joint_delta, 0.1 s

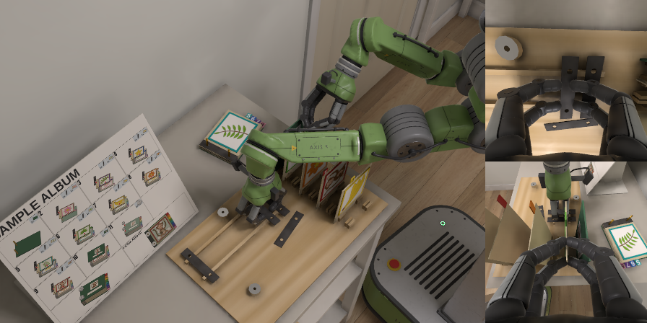R joints -51 43 -17 95 64 -104 84, 376 369 151, -9 70 -71, 99 12 0, 0, tips 19 -4 146, 18 7 145, -18 7 146, -18 -4 145. L joints 56 -11 83 22 38 -115 79, 333 568 15, 0 0 -100, 12 -99 0, 9, tips 18 12 128, 18 -13 129, -18 -14 129, -18 18 132. Torso joints 682. Base. Camera -231 1064 1236, 47 -37 -80, -63 -78 -1

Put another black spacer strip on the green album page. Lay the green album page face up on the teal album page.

R500500500500501499502500t500531478i500458466m500456464r500540467 L500499500500500500500491t500501500i500505497m500506497r500490495 B500500500
